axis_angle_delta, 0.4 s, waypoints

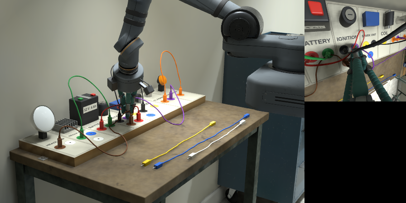R 628 -45 57, 25 -39 -89, 48 -74 46, 14. Base. Camera -179 1340 585, 44 -85 -29, -89 -46 1

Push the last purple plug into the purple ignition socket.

position: -0.1 0.0 0.2; rotation: 0.27 0.96 0.00 1.1; gripper: 3.0
base: 0.0 0.0 0.0
